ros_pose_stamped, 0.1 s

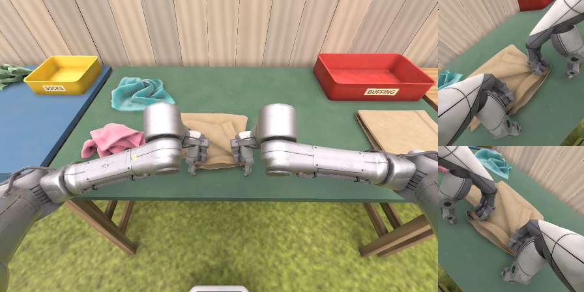R 504 -70 33, -21 6 -98, 96 21 -20, 48, tips 13 19 134, 25 83 136, 7 83 135, -11 84 131. L 505 65 33, -21 -6 -98, -96 22 20, 48, tips 13 -18 134, 25 -83 135, 7 -83 135, -12 -83 132. Base. Head 0 49. Camera 133 0 544, 66 0 -75, 0 -100 0
right_pose: {position: {x: 0.5035, y: -0.0699, z: 0.0326}, orientation: {x: -0.627, y: -0.771, z: 0.046, w: 0.101}}
right_gripper: {position: 0.0479}
right_thumb: {thumb_x: 0.0133, thumb_y: 0.0186, thumb_z: 0.1342}
right_index: {index_x: 0.0248, index_y: 0.0828, index_z: 0.1360}
right_middle: {middle_x: 0.0069, middle_y: 0.0828, middle_z: 0.1354}
right_ring: {ring_x: -0.0114, ring_y: 0.0839, ring_z: 0.1313}
left_pose: {position: {x: 0.5050, y: 0.0647, z: 0.0332}, orientation: {x: 0.622, y: -0.775, z: -0.045, w: 0.101}}
left_gripper: {position: 0.0484}
left_thumb: {thumb_x: 0.0133, thumb_y: -0.0184, thumb_z: 0.1339}
left_index: {index_x: 0.0246, index_y: -0.0829, index_z: 0.1352}
left_middle: {middle_x: 0.0065, middle_y: -0.0831, middle_z: 0.1352}
left_ring: {ring_x: -0.0117, ring_y: -0.0833, ring_z: 0.1315}
base: {forward: 0.0000, left: 0.0000, turn_left: 0.000}
head: {pan: 0.000, tilt: 0.849}

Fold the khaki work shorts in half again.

right_pose: {position: {x: 0.4894, y: -0.0700, z: 0.0308}, orientation: {x: -0.627, y: -0.771, z: 0.048, w: 0.102}}
right_gripper: {position: 0.0475}
right_thumb: {thumb_x: 0.0132, thumb_y: 0.0181, thumb_z: 0.1335}
right_index: {index_x: 0.0248, index_y: 0.0825, index_z: 0.1360}
right_middle: {middle_x: 0.0059, middle_y: 0.0838, middle_z: 0.1354}
right_ring: {ring_x: -0.0114, ring_y: 0.0829, ring_z: 0.1313}
left_pose: {position: {x: 0.4909, y: 0.0646, z: 0.0314}, orientation: {x: 0.622, y: -0.775, z: -0.046, w: 0.102}}
left_thumb: {thumb_x: 0.0132, thumb_y: -0.0186, thumb_z: 0.1339}
left_index: {index_x: 0.0246, index_y: -0.0827, index_z: 0.1351}
left_middle: {middle_x: 0.0064, middle_y: -0.0840, middle_z: 0.1351}
left_ring: {ring_x: -0.0116, ring_y: -0.0834, ring_z: 0.1315}
base: {forward: -0.0001, left: 0.0000, turn_left: 0.000}
head: {pan: 0.002, tilt: 0.850}
